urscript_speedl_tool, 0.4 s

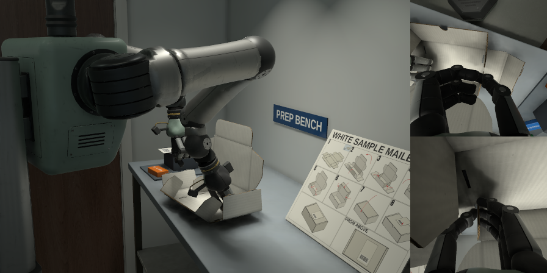R 83 480 1233, 44 87 21, -46 1 89, 0, tips 0 -9 145, 23 6 145, 0 6 147, -23 4 146. L -80 383 1382, 8 99 -11, -55 14 83, 0, tips 0 -2 143, 23 -10 112, 0 -12 110, -23 -10 111. Base. Camera 1391, 0 21 98, 100 0 0

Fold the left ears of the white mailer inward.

speedl(in_tool([-0.001, -0.001, 0.001, 0.00, 0.00, 0.00]), a=5) # right
rq_move(255) # right
set_thumb([0.000, 0.000, 0.000]) # right
set_index([0.000, 0.000, 0.000]) # right
set_middle([0.000, 0.000, 0.000]) # right
set_ring([0.000, 0.000, 0.000]) # right
speedl(in_tool([0.047, 0.044, 0.017, 0.09, -0.63, 0.17]), a=5) # left
rq_move(255) # left
set_thumb([0.000, -0.003, 0.002]) # left
set_index([0.000, 0.002, -0.006]) # left
set_middle([0.000, 0.001, -0.003]) # left
set_ring([0.000, 0.001, -0.003]) # left
set_base([0.000, 0.000, 0.000])
